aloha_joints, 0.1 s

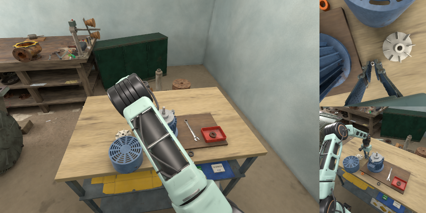R joints -32 62 -26 71 28 54 0, 617 188 20, 0 0 -100, -3 100 0, 12. Torso joints 384. Base. Head -7 40. Camera 4 125 710, 76 -9 -65, -11 -99 0
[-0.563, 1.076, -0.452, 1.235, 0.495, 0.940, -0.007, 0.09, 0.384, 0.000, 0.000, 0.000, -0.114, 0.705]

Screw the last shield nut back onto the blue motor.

[-0.564, 1.069, -0.455, 1.237, 0.491, 0.947, -0.005, 0.00, 0.384, 0.000, 0.000, 0.000, -0.113, 0.704]
